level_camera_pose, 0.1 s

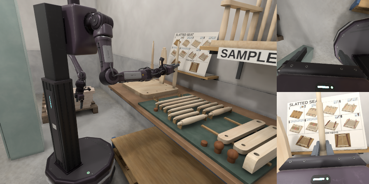R 297 175 1188, 81 -24 54, 55 -1 -83, 19. L -535 588 1331, -19 97 13, 58 22 -79, 110. Base. Camera 1162, 1 32 95, 100 -3 0
R574544547581476554555499417019 L366647583481597513558522421110 B500500500

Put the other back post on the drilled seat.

R574545547581476554555499417000
